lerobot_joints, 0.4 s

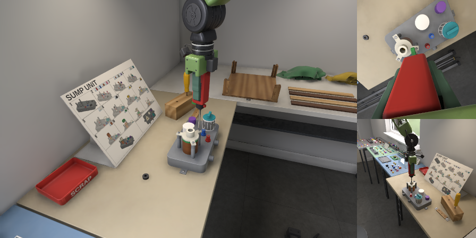R joints 2 32 117 0 31 -7, 742 -28 244, 0 0 -100, 8 -100 0, 41. Torso joints 761. Camera 387 480 546, 56 -63 -53, -75 -66 -2
{"j1.pos": 2.3, "j2.pos": 32.4, "j3.pos": 117.0, "j4.pos": -0.4, "j5.pos": 30.7, "j6.pos": -6.5, "grip.pos": 40, "t1.pos": 760.8}

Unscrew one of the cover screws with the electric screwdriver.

{"j1.pos": 0.1, "j2.pos": 29.8, "j3.pos": 117.3, "j4.pos": -0.4, "j5.pos": 32.9, "j6.pos": -4.3, "grip.pos": 31, "t1.pos": 761.1}
